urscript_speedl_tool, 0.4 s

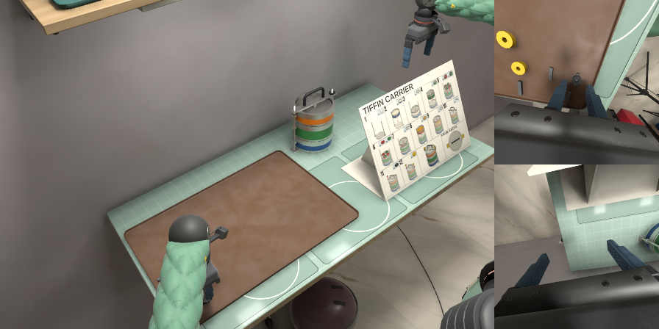R 527 705 1276, 0 100 0, -79 0 -62, 110. L -172 883 536, 0 100 0, 58 0 -82, 36. Base. Camera 946, -5 67 74, 100 8 0

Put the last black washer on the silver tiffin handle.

speedl(in_tool([0.000, 0.000, 0.000, 0.00, 0.00, 0.00]), a=5) # right
rq_move(0) # right
speedl(in_tool([-0.004, 0.002, 0.052, 0.00, 0.00, 0.00]), a=5) # left
rq_move(172) # left
set_base([0.000, 0.000, 0.000])
